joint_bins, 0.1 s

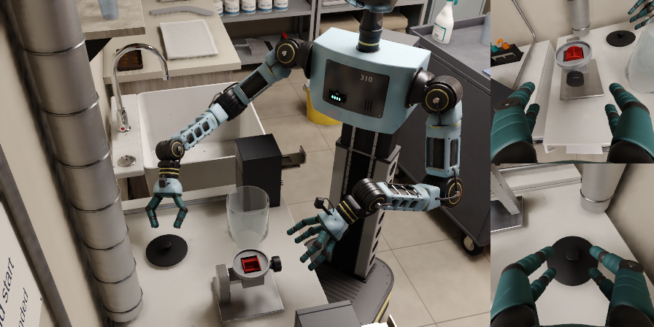R joints 24 40 -16 75 -110 52 -128, 630 -328 87, 63 39 -67, 52 -85 0, 49, tips 19 -33 131, 19 33 131, -19 33 131, -19 -33 131. L joints 12 20 -22 113 30 -60 68, 551 81 158, 67 -48 -57, -68 -69 -22, 106, tips 18 61 132, 19 -62 132, -19 -60 132, -19 60 132. Torso joints 791. Base. Camera 1352 456 1131, -65 -44 -62, -56 83 -1

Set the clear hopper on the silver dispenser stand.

128 128 128 128 128 128 128 112 128 128 128 128 128 128 128 128 128 128 128 128 137 131 134 131 150 116 129 255 128 128 128 128 128 128 128 128 128 128 128 128 128 128 128 128
